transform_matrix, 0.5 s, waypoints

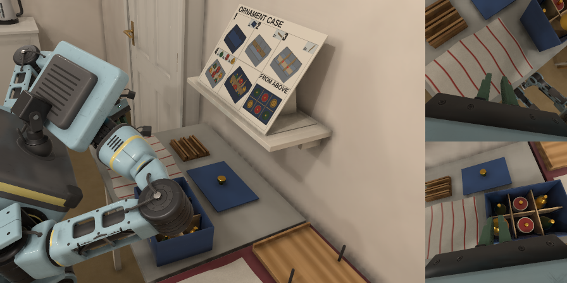R 456 -54 954, 61 1 -79, 1 -100 0, 11. L 450 224 931, 25 -33 -91, -75 -66 3, 22. Base. Camera 196 -871 1587, 42 74 -52, 89 -46 7
right matrix: 0.792 0.014 0.611 0.456 0.010 -1.000 0.010 -0.054 0.611 -0.001 -0.792 0.954; gripper: 0.011
left matrix: 0.611 -0.749 0.255 0.450 -0.675 -0.662 -0.327 0.224 0.413 0.028 -0.910 0.931; gripper: 0.022
base: 0.000 0.000 0.000

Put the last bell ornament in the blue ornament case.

right matrix: 0.793 0.010 0.609 0.454 0.009 -1.000 0.005 -0.058 0.609 0.002 -0.793 0.905; gripper: 0.000
